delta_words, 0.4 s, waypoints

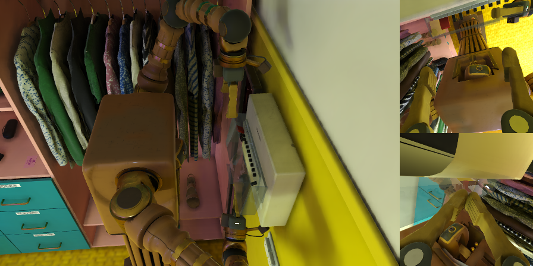R 116 723 536, 8 -61 79, 2 79 61, 0. L 79 478 644, 0 100 0, 7 0 -100, 100. Camera 2039, 0 68 73, 100 0 0

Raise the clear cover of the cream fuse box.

R left 38 up 29 near 1 tipaway 7 ccw 1 tipright 13 open 1 L right 0 tipaway 0
